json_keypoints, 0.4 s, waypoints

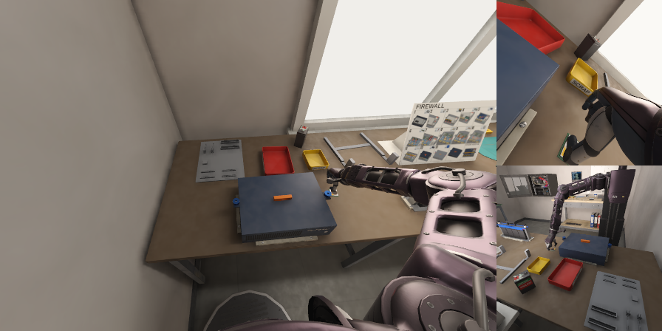R 496 -468 37, 0 0 -100, 96 -29 0, 32, tips 13 9 91, 13 70 91, 5 36 63, -8 34 56, -18 33 50. Base. Head -12 48. Camera 128 -20 662, 65 -14 -74, -21 -98 0
{"arm": {"points": [495.9, -468.6, 157.3, 471.7, -460.5, 37.3, 521.1, -475.5, 37.4], "thumb": [13.2, 8.8, 91.3], "index": [12.8, 69.8, 91.0], "middle": [4.8, 36.2, 62.7], "ring": [-8.2, 34.0, 55.5], "little": [-17.6, 33.3, 49.7]}, "base": [0.0, 0.0, 0.000], "head": [-0.210, 0.837]}

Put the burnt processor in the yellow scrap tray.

{"arm": {"points": [469.4, -486.0, 146.2, 445.0, -477.5, 26.1, 494.7, -493.2, 26.2], "thumb": [13.1, 8.3, 91.5], "index": [12.8, 69.9, 90.9], "middle": [4.8, 36.2, 62.6], "ring": [-8.3, 34.0, 55.9], "little": [-18.2, 33.4, 49.0]}}
